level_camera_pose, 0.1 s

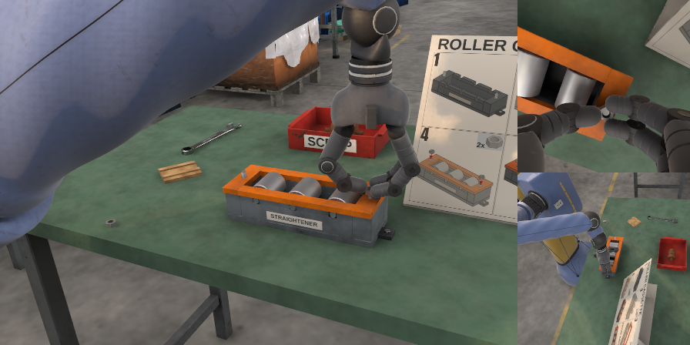R 140 381 720, 0 100 0, 99 0 -15, 3, tips 0 -14 158, 15 11 160, -15 11 160. Base. Camera 1306, -4 42 91, 100 8 0
R535595430500600500599500485003t500500500i500500500m500500500 B500500500

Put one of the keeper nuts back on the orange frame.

R535596430500600500592500461000t500504498i500496498m500497498
